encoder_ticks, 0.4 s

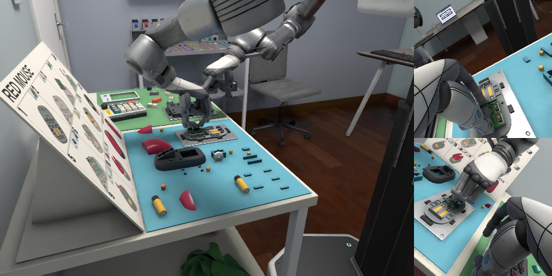R joints 10 53 -55 126 7 -46 47, 476 -174 58, 11 12 -99, 85 50 16, 21, tips 15 25 122, 17 77 124, 7 47 81, -11 43 72. L joints 66 12 -77 60 111 -86 -99, 530 -37 33, -12 5 -99, 90 43 -9, 0, tips 18 -40 122, 19 -62 124, 7 -48 74, -11 -44 66. Torso joints 846. Base. Camera 495 720 363, 1 -90 -44, -100 -1 0
2166,2649,1427,3477,2130,1521,2583,21,15,25,122,17,77,124,7,47,81,-11,43,72,2798,2181,1176,2725,3314,1073,925,0,18,-40,122,19,-62,124,7,-48,74,-11,-44,66,846,0,0,2048

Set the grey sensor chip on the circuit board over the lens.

2166,2649,1427,3477,2130,1521,2583,20,16,25,122,17,77,124,7,47,81,-12,43,71,2797,2185,1175,2730,3313,1074,927,0,18,-43,122,20,-59,122,7,-48,74,-11,-44,66,846,0,0,2048
